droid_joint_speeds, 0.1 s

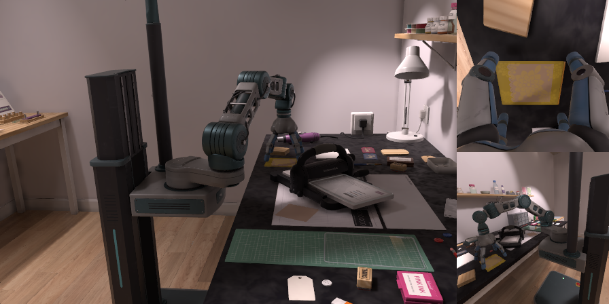R joints 25 -95 49 60 1 70 120, 380 406 40, 0 0 -100, 65 -76 0, 160, tips 0 -94 157, 93 0 157, 0 94 158, -93 0 157. Torso joints 470. Base. Camera 418 -1303 534, -15 95 -27, 99 15 -5

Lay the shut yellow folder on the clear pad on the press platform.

[0.05, -0.06, 0.11, 0.10, 0.00, -0.21, 0.01, 0.00, 0.000, 0.000, 0.000, 0.000, 0.000, 0.000, 0.000, 0.000, 0.000, 0.000, 0.000, 0.000, 0.000, 0.000, 0.000, 0.00]
